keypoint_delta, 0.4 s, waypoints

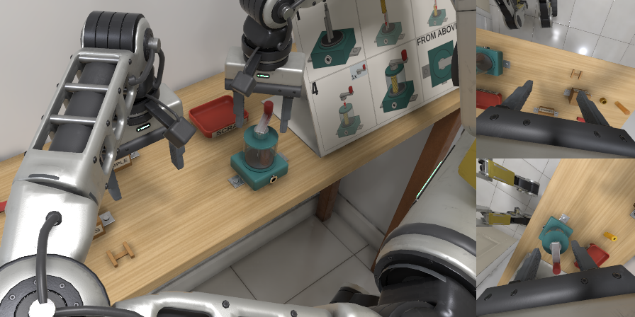R 44 488 545, 0 100 0, -99 0 16, 60. L -121 470 413, 0 100 1, -81 1 -58, 86. Base. Camera 606, 1 73 69, 100 -1 0

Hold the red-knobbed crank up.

R501516501499499499499499499 L500499500500500500500500500 B500500500
